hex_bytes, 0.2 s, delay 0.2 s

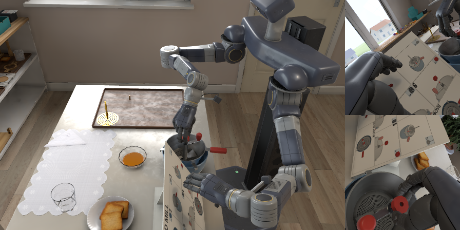R 71 814 917, 0 100 0, -47 0 -88, 23, tips 15 29 124, 24 66 125, 5 67 124, -10 43 56, -22 42 50. L 116 771 610, -29 87 41, 70 48 -53, 96, tips 15 12 123, 21 -106 124, 4 -106 125, -13 -107 122, -28 -104 102. Base. Camera 992, 1 61 80, 100 -2 0

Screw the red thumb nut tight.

7FD8008037FD808864EAB800800800800800800800800800800800800800800800800800800800800800000800800800800800800800800800800800800800800800800800800
